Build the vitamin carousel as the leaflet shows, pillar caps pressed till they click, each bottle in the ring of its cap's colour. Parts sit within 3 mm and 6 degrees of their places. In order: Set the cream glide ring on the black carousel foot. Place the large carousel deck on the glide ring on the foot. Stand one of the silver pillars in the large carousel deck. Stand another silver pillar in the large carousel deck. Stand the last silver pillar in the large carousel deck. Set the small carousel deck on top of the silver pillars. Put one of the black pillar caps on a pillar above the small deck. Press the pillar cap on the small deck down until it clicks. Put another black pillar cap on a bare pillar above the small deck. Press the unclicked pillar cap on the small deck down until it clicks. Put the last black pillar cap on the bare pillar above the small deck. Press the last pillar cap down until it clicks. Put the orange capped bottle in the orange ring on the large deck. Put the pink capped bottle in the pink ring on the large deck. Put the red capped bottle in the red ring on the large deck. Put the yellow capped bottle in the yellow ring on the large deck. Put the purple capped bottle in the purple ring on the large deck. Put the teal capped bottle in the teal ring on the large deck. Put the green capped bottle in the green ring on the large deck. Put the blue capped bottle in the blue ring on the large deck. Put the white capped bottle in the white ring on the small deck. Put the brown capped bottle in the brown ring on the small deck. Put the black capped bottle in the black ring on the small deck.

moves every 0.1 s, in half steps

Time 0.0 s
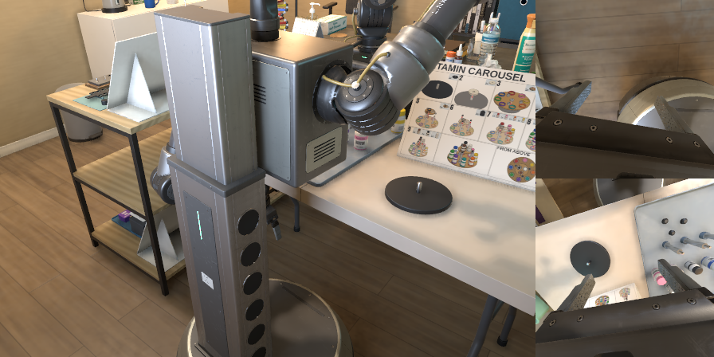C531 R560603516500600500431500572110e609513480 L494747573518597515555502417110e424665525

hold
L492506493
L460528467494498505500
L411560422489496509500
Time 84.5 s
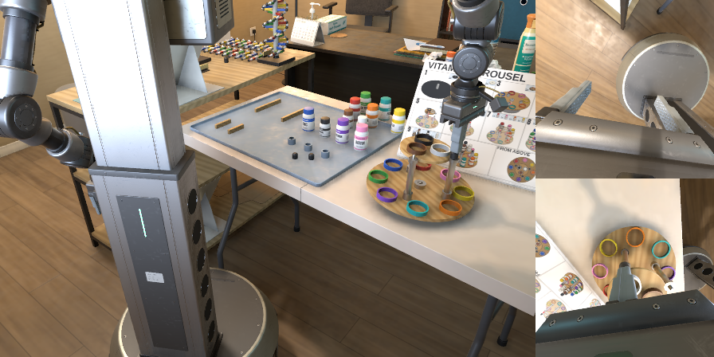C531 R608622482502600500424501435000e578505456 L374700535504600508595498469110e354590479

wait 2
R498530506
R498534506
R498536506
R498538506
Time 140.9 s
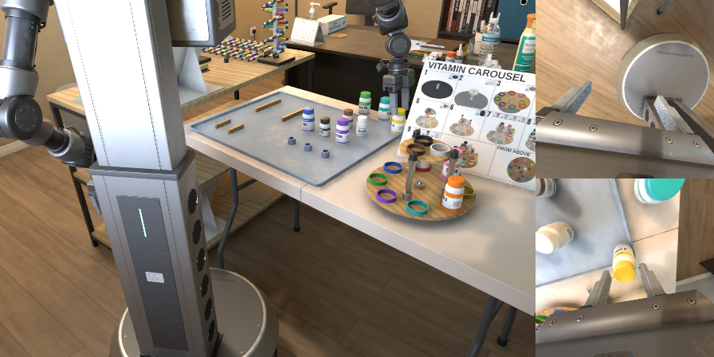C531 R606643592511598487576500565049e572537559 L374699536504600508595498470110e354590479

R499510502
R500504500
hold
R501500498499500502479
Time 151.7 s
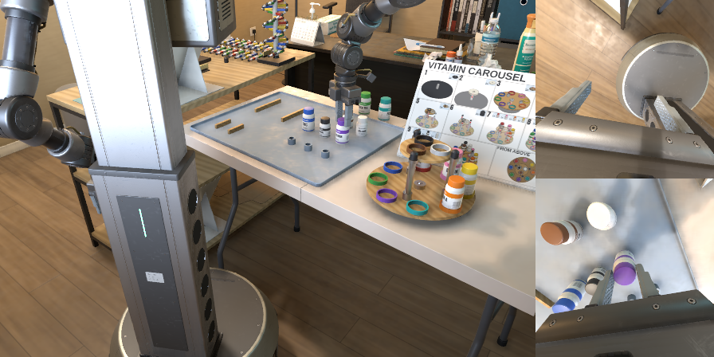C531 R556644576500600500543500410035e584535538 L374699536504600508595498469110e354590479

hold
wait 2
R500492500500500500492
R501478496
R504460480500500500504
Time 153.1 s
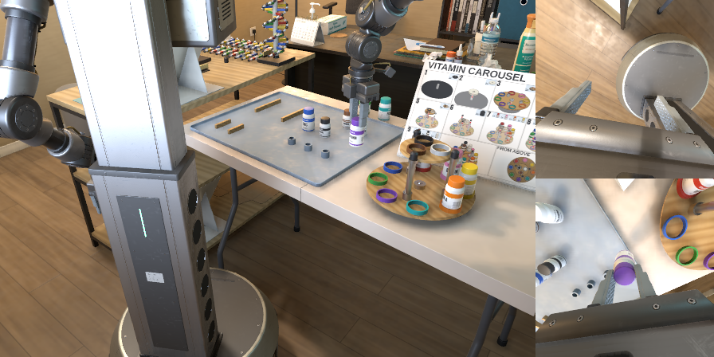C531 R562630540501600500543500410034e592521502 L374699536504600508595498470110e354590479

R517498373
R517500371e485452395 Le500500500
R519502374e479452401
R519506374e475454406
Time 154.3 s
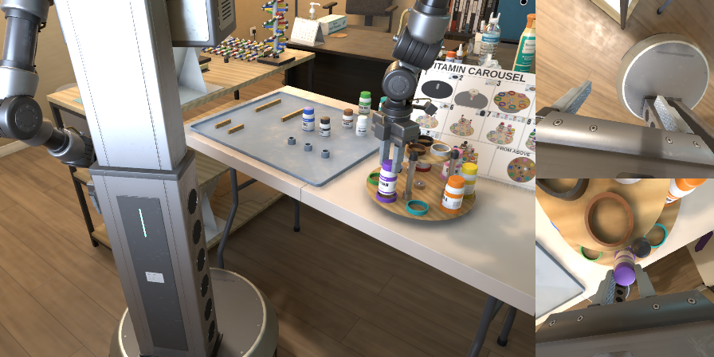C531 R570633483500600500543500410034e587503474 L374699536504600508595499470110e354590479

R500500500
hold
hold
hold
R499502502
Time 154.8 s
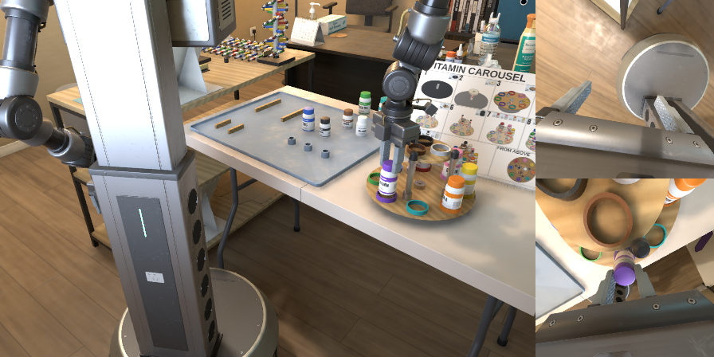C531 R570633483500600500543500410034e587503474 L374699536504600508595499469110e354590479

R502506501499500502500
R502510501e506510514
R502512501e508512521
R499512502e508512521
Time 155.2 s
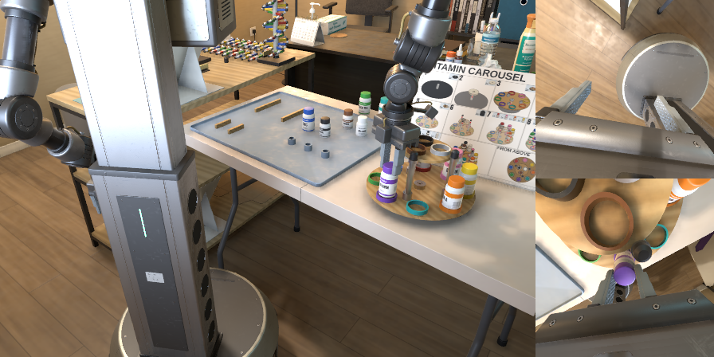C531 R571635483499600500543500410034e588504476 L374699536504600508595498469110e354590479

R499512502e507514519
R500512500
R500512500502500501512
hold
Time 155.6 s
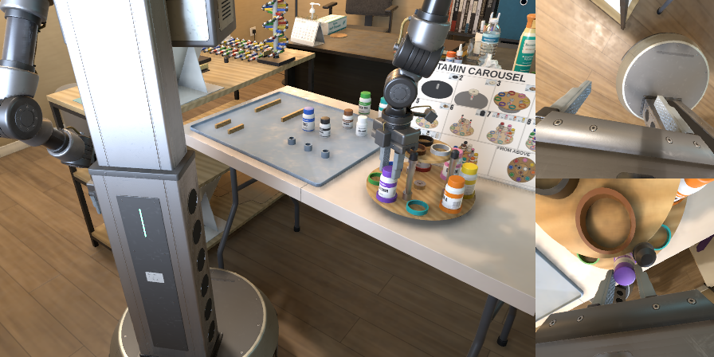C531 R571638483499600501543501410034e589507479 L374699535504600508595498470110e354590479

hold
hold
R498500499
hold
hold
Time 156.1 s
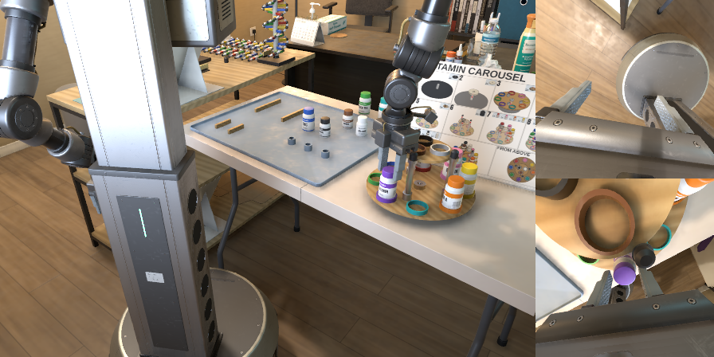C531 R571638483499600501543501410046e589507480 L374699536504600508595498469110e354590479

hold
R500484500
R498468506
R499450529501498498500
R496446560
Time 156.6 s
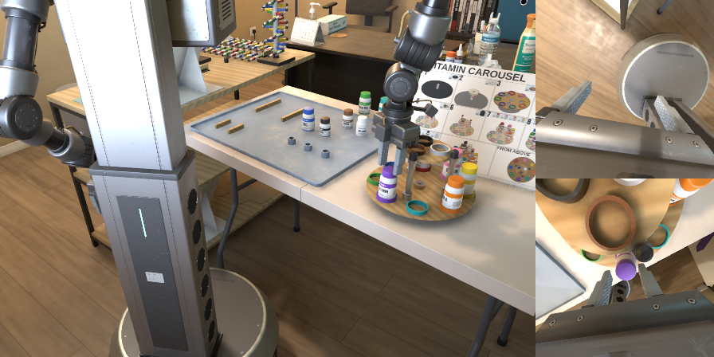C531 R571633485499600501544501410046e587502477 L374699535504600508595499469110e354590479

R498456594501496496500
R497474616501494496500
R497494629501492496500
R499504632501492496504
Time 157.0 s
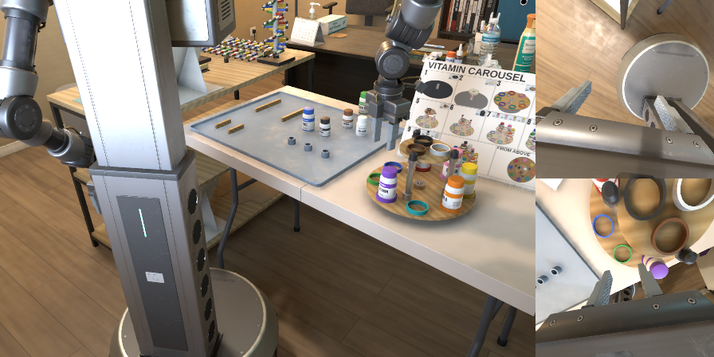C531 R570627501502600502546501411046e588502478 L374699535504600508595498470110e354590479

R501510630501494496500
R504510629501494496500
R508512628503494497500
R514510630504494495500
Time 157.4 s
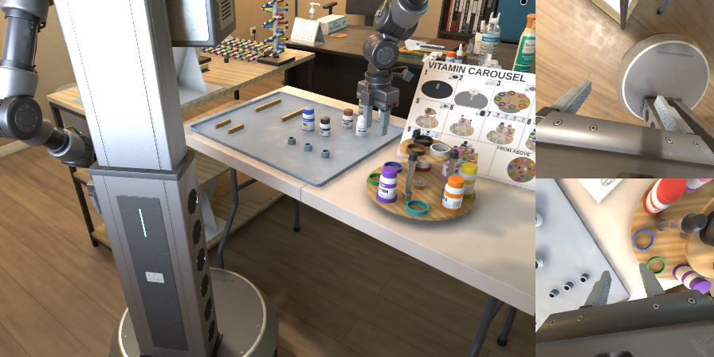C531 R570628526504600503550500414050e591514490 L374699535504600508595498469110e354590479

R521512628502494494500
R523510629502492494500
R528510626501492496500
R530510625503494497500
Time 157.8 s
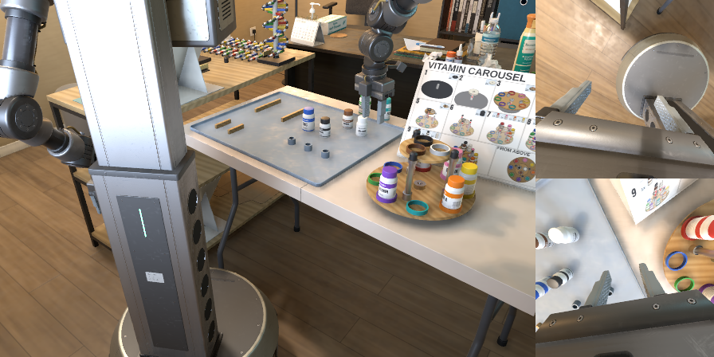C531 R575631554507600505555500416050e592526505 L374699536504600508595498469110e354590479

R536510627503494497500e489538589
R538512625504494495500
R543510624502492494500
R544512619502492494500
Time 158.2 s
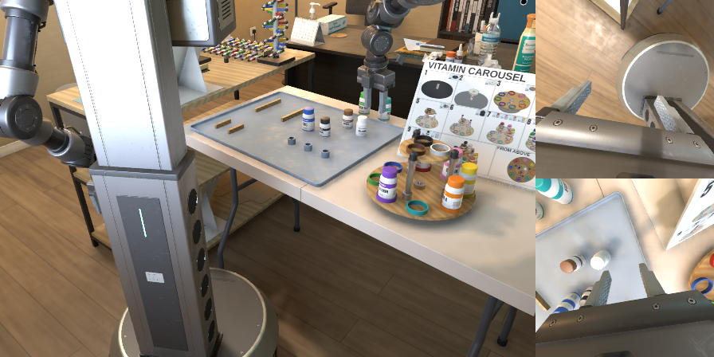C531 R582633578509599506558500419050e589533522 L374699535504600508595498469110e354590479

R548510620504494495500
R551510619504494495500
R553508619504494495500
R556508616504492495500
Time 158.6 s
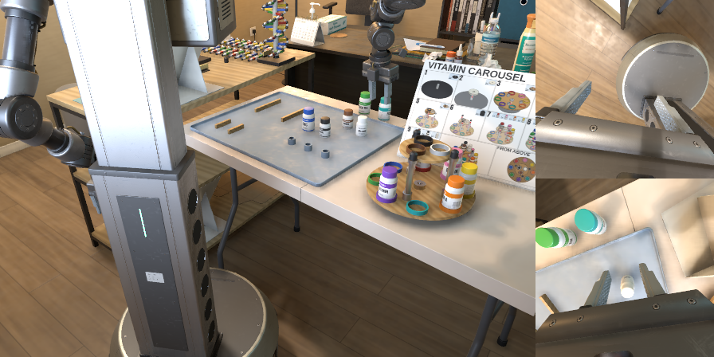C531 R591635600510599509562500421050e582538540 L374699535504600508595499470110e354590479

R556510610504494495500
R553512598502494494500
R539512575e420508609
R528508551501496496500e430506583
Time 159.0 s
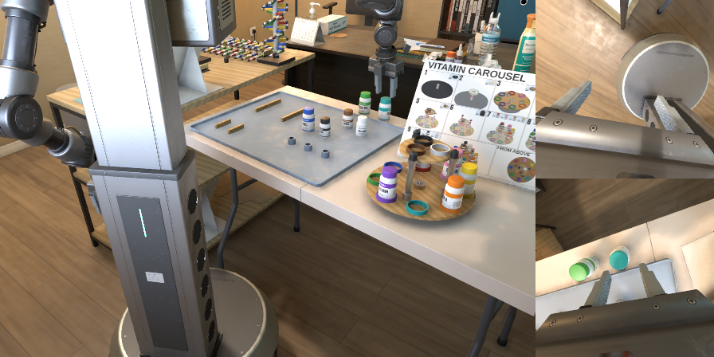C531 R600637619512599510564500423050e568541563 L374699536504600508595499470110e354590479

R517502526503498497500e461506544
R510500509
hold
hold
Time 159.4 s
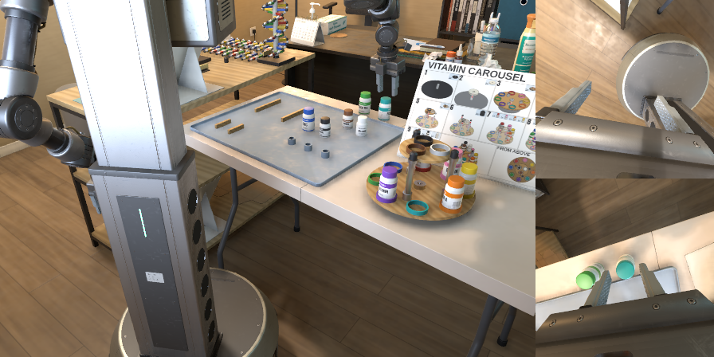C531 R602637622513599511565500424050e563542568 L374699535504600508595499469110e354590479

hold
hold
R496508499
R496516499
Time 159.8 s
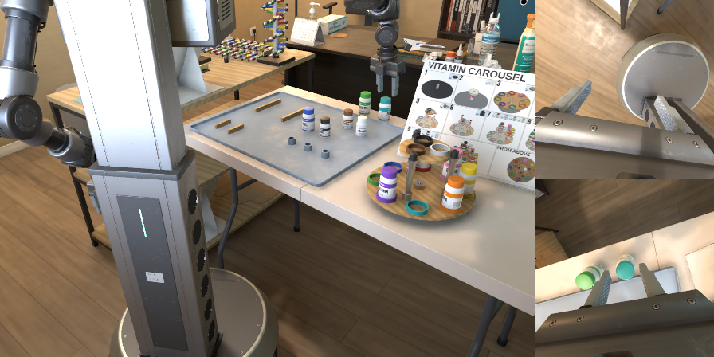C531 R602638623513598511565500424050e563542568 L374699536504600508595498470110e354590479

R494530498
R496536501
R498534499
R497524501
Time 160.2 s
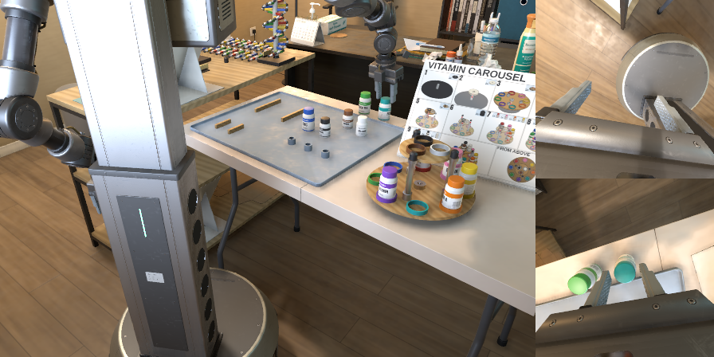C531 R601644622513599511565500424050e555548572 L374699536504600508595498470110e354590479

hold
R500504500
hold
R502500501500500500479
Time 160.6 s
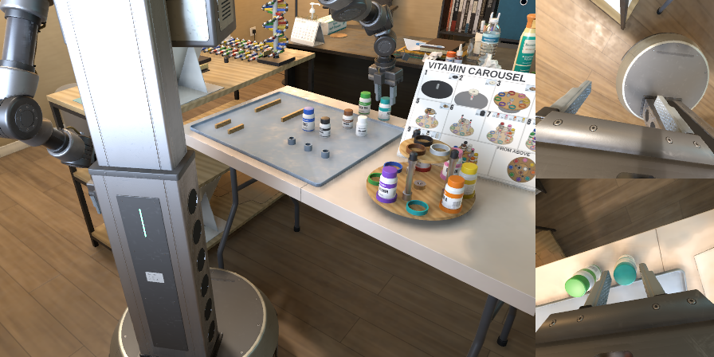C531 R601645622513599511565500424050e553550573 L374699535504600508595499470110e354590479

hold
hold
hold
hold
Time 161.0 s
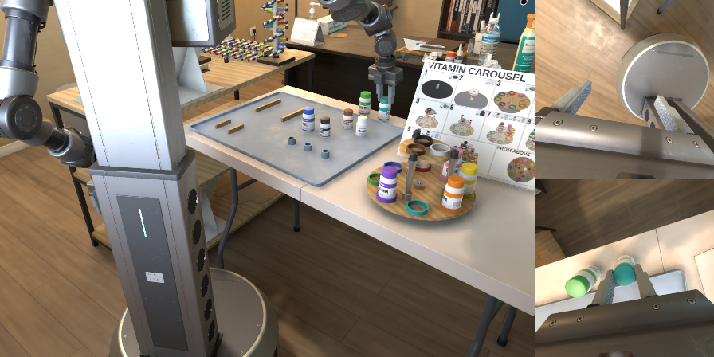C531 R601645622513599511565500424034e553550573 L374699536504600508595498470110e354590479

hold
R498498499500500500492
R499488497
R498474493498500499504
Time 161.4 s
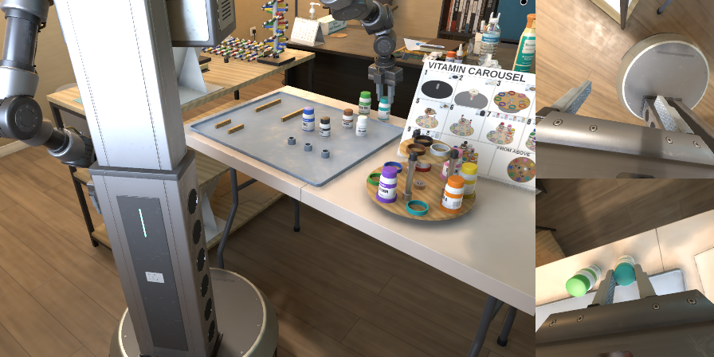C531 R601644622513599511565500424033e554549573 L374699536504600507595498470110e354590479

R495460482
R492450472500498500500
R492446466
R486448452
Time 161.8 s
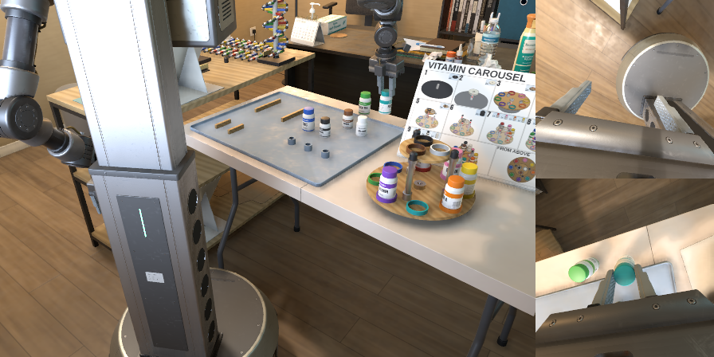C531 R600635617514598511566500424033e571541559 L374699535504600508595499469110e354590479

R478448428499498502500
R472450401
R469456385499498502500
R467462377499498502500
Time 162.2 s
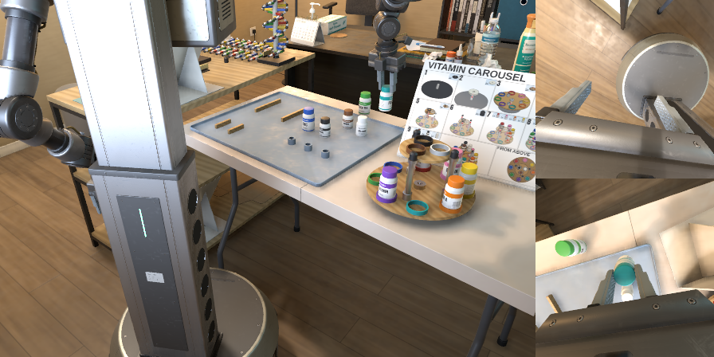C531 R595626599514598512566500425034e584534539 L374699535504600508595499470110e354590479

R467466377499496502500
R469466377
R471468378
R474468375499498502500
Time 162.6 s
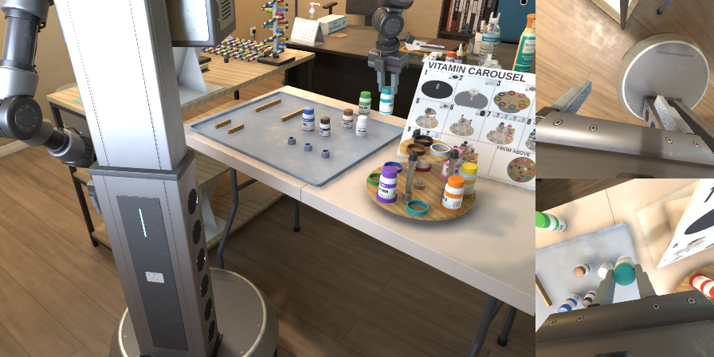C531 R590619576514598512568500426034e591526516 L374699536504600508595498470110e354590479

R475466373499496502500
R477468373
R479468374
R483468375497498503500
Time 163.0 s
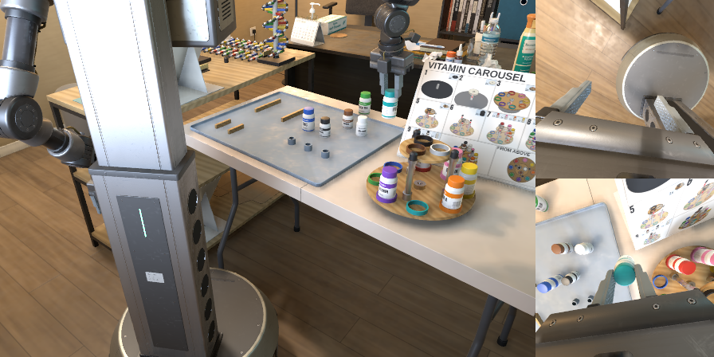C531 R586613553513598513569500428034e592515495 L374699535504600508595499470110e354590479

R485468374497496501500
R489468375
R489468375
R491466376499498502500e453422397
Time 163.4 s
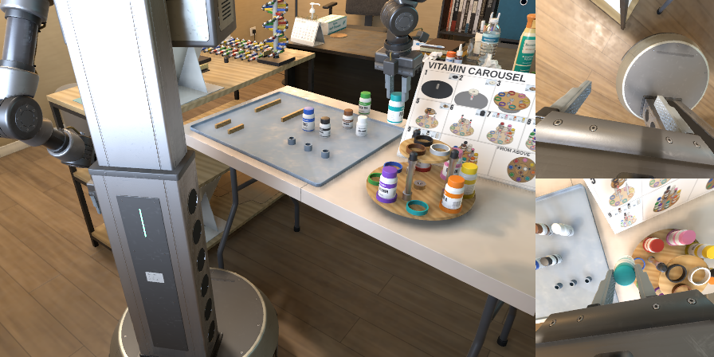C531 R584607529513598512570499429034e587501476 L374699535504600508595499470110e354590479

R493466374e442426396
R495468375499496502500e434430397
R498468374e426434403
R499468376500496500500
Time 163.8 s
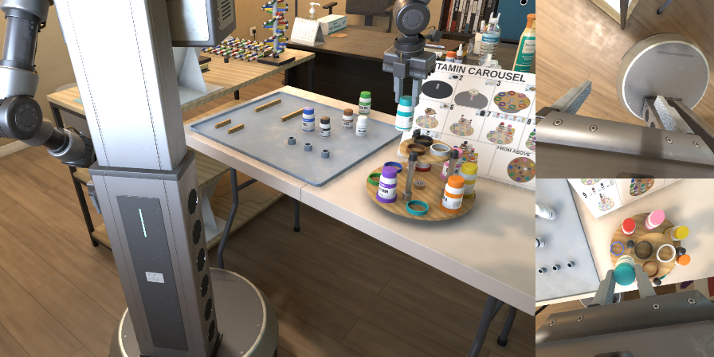C531 R584601505512599512572500431034e575487457 L374699536504600508595499470110e354590479

R503468375
R505472376500498500500
R505486378500498500500
R504512388e437500440
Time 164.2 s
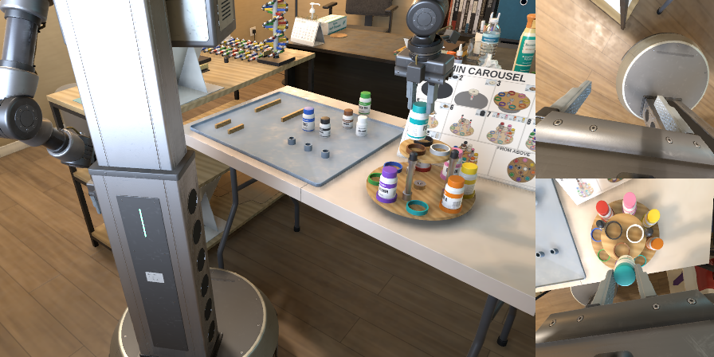C531 R585597482512598513573500432034e559478442 L374699535504600508595498470110e354590479

R504554407500498500500
R504590432500498500500
R502614459
R502622480498498499500e526604491
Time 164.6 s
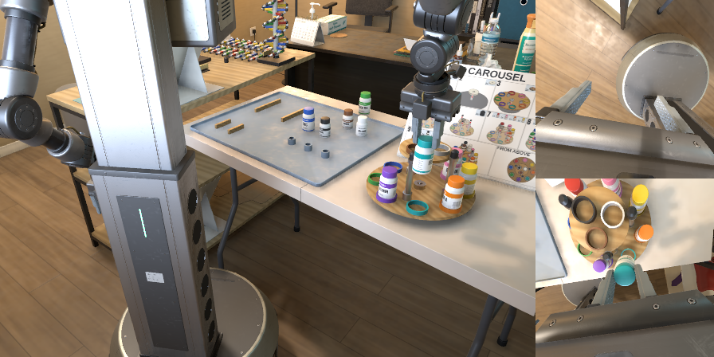C531 R585614470511598513574500433034e556489435 L374699535504600508595498470110e354590479

R500618494e521612494
R498602499e514600496
R498574499e510574501
R498544499e506542502
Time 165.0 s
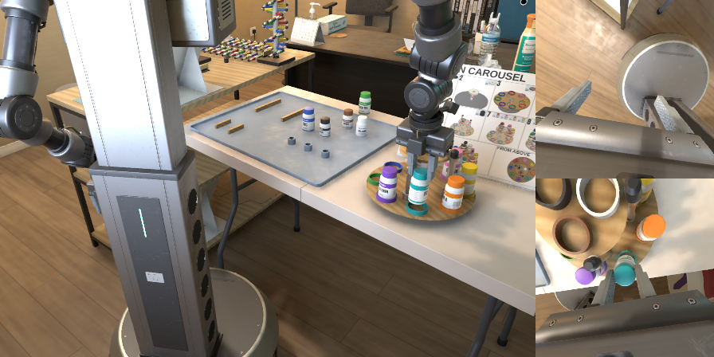C531 R585632469512598513574500433034e560508434 L374699535504600508595499469110e354590479

hold
R499504502
hold
hold
hold
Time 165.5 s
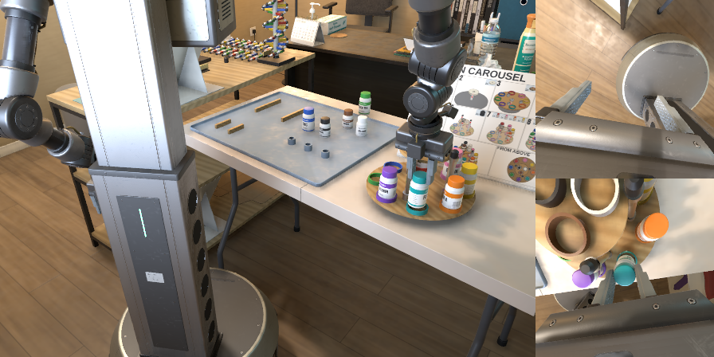C531 R585634470512599513574500433034e560510434 L374699535504600508595498469110e354590479

R503500499502500501500
R504504499
R504508499502500501500
R504512499
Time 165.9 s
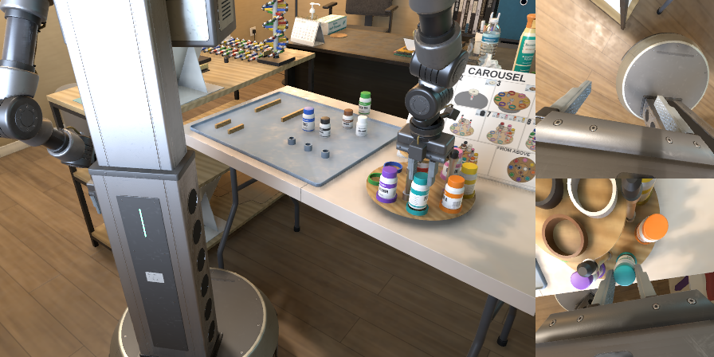C531 R586634469512598514574500433034e560511434 L374699535504600508595498470110e354590479

R503512499
R500512500
R499512502500500500512
R498510499
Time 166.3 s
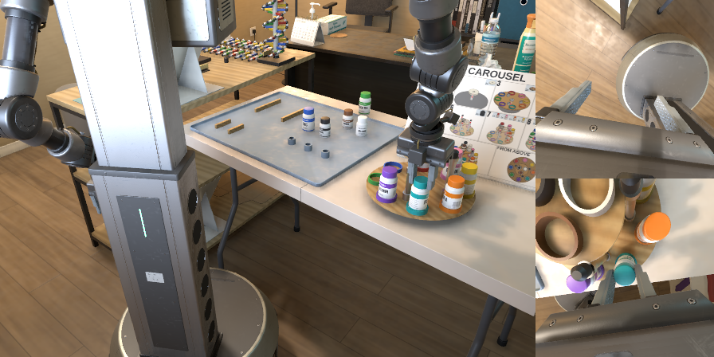C531 R586637469511598514574501433034e560513435 L374699535504600508595498470110e354590479

hold
hold
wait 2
R499486502
R499466502
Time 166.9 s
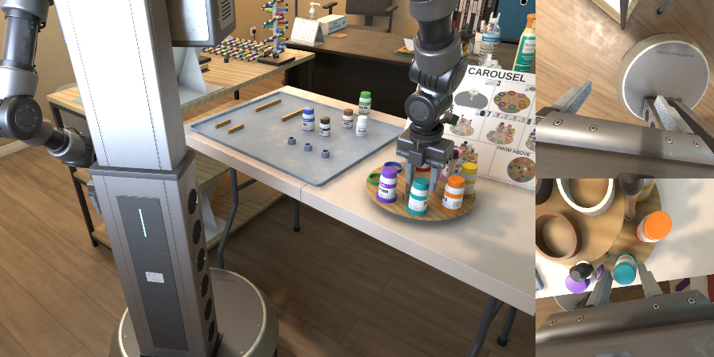C531 R586637469511598514574501433046e560513435 L374699535504600508595499469110e354590479

R500434500e490440493
R501408504e485422493
R502400528500502500500e491420501
R502410559503504499500
